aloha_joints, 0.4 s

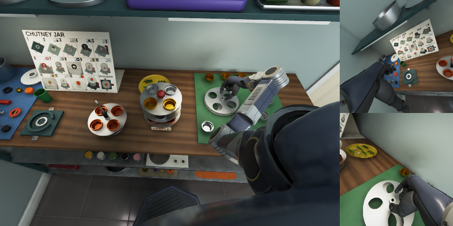R joints 33 32 31 77 25 -97 -47, 445 -468 69, 2 31 -95, 100 -5 0, 19, tips 15 23 125, 15 71 126, 6 44 74, -10 40 66, -21 39 60. L joints 69 87 -48 94 76 -97 19, 485 366 394, 0 0 -100, -100 0 0, 96, tips 15 12 123, 21 -106 124, 4 -106 125, -13 -107 122, -28 -104 102. Torso joints 648. Base. Head -22 57. Camera 98 -27 656, 50 -21 -84, -38 -92 0
[1.200, 1.526, -0.842, 1.649, 1.323, -1.698, 0.324, 1.00, 0.015, 0.012, 0.123, 0.021, -0.106, 0.124, 0.004, -0.106, 0.125, -0.013, -0.107, 0.122, -0.028, -0.104, 0.102, 0.581, 0.562, 0.537, 1.348, 0.428, -1.699, -0.819, 0.20, 0.015, 0.023, 0.125, 0.015, 0.071, 0.126, 0.006, 0.044, 0.074, -0.010, 0.040, 0.066, -0.021, 0.039, 0.060, 0.648, 0.000, 0.000, 0.000, -0.392, 0.996]

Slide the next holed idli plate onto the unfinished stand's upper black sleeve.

[1.200, 1.526, -0.842, 1.649, 1.323, -1.698, 0.324, 1.00, 0.015, 0.012, 0.123, 0.021, -0.106, 0.124, 0.004, -0.106, 0.125, -0.013, -0.107, 0.122, -0.028, -0.104, 0.102, 0.581, 0.557, 0.537, 1.338, 0.428, -1.685, -0.826, 0.20, 0.015, 0.023, 0.125, 0.015, 0.070, 0.126, 0.006, 0.044, 0.075, -0.010, 0.040, 0.065, -0.021, 0.039, 0.059, 0.648, 0.000, 0.000, 0.000, -0.392, 0.996]
